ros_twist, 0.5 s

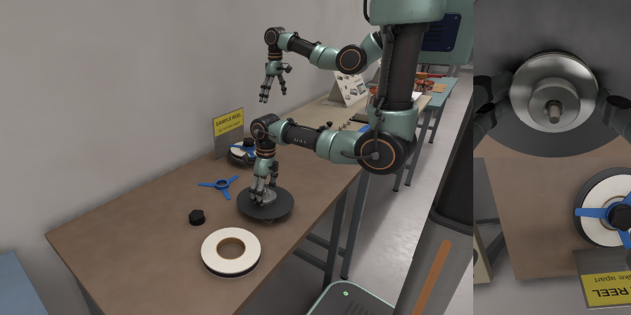R 607 -131 1115, 0 0 -100, 0 100 0, 126, tips 0 -75 146, 12 74 147, -12 74 147. L 356 237 905, 0 0 -100, 14 -99 0, 66, tips 0 44 145, 12 -39 146, -12 -39 146. Base. Camera -101 812 1424, 63 -62 -46, -71 -70 -3

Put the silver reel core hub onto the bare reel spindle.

right_twist: {linear: {x: 0.000, y: 0.000, z: 0.000}, angular: {x: 0.00, y: 0.00, z: 0.00}}
right_gripper: {position: 0.126}
right_thumb: {thumb_x: 0.000, thumb_y: 0.000, thumb_z: 0.000}
right_index: {index_x: 0.000, index_y: 0.000, index_z: 0.000}
right_middle: {middle_x: 0.000, middle_y: 0.000, middle_z: 0.000}
left_twist: {linear: {x: -0.001, y: 0.000, z: 0.036}, angular: {x: 0.00, y: 0.00, z: 0.00}}
left_gripper: {position: 0.071}
left_thumb: {thumb_x: 0.000, thumb_y: 0.050, thumb_z: 0.007}
left_index: {index_x: 0.000, index_y: -0.042, index_z: 0.006}
left_middle: {middle_x: 0.000, middle_y: -0.042, middle_z: 0.006}
cmd_vel: {linear: {x: 0.000, y: 0.000}, angular: {z: 0.000}}
